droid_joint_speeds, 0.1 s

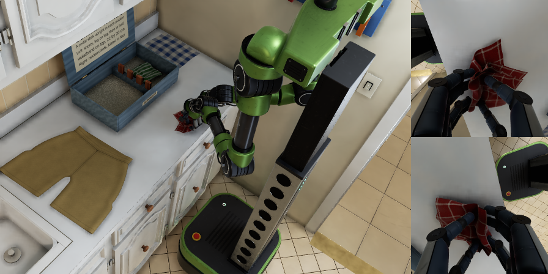R joints -39 -16 102 143 60 63, 378 -59 34, 7 2 -100, -98 20 -7, 17, tips 0 -18 145, 12 16 146, -12 16 146. L joints -36 -14 100 -20 -46 -141, 392 13 34, 5 -13 -99, 99 -14 7, 17, tips 0 18 145, 12 -16 146, -12 -16 146. Torso joints 817. Base. Camera -259 1169 1539, 28 -58 -77, -79 -59 15

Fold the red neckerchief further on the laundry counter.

[-0.12, -0.08, 0.09, -0.04, 0.08, 0.10, 0.80, 0.000, -0.023, -0.002, 0.000, 0.017, -0.006, 0.000, 0.014, -0.005, -0.06, -0.08, 0.06, -0.05, -0.01, 0.08, 0.81, 0.000, 0.015, -0.003, 0.000, -0.019, -0.005, 0.000, -0.016, -0.005, 0.000, 0.000, 0.000, 0.00]
